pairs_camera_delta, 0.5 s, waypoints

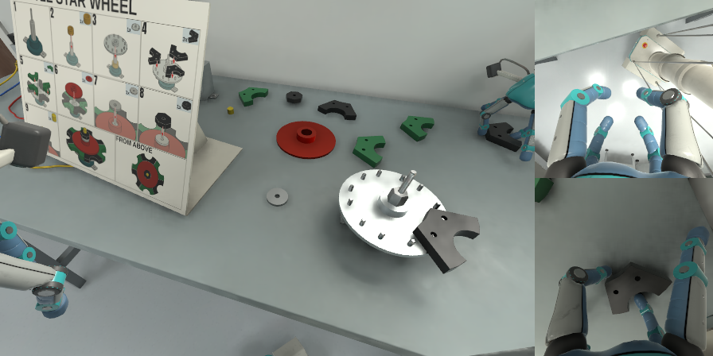R 517 -100 528, -5 68 74, 97 19 -11, 48, tips 0 -31 123, 94 0 111, 0 31 123, -96 0 108. L -199 105 178, 0 68 73, 97 -18 17, 50, tips 0 31 123, 32 0 123, 0 -32 123, -31 0 123. Base. Head -29 47. Camera 331, 0 -68 -73

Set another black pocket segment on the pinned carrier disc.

R: position x=-1 y=+1 z=+1 rotation rx=+0.0 ry=-0.2 rz=+0.1 grip=-33 thumb thumb_x=+0 thumb_y=+26 thumb_z=-10 index index_x=-5 index_y=+0 index_z=+4 middle middle_x=+0 middle_y=-34 middle_z=-15 ring ring_x=+5 ring_y=+0 ring_z=+4 | L: position x=+0 y=+0 z=+0 grip=+1 thumb thumb_x=+0 thumb_y=+0 thumb_z=+0 index index_x=+0 index_y=+0 index_z=+0 middle middle_x=+0 middle_y=+1 middle_z=+0 ring ring_x=+0 ring_y=+0 ring_z=+0
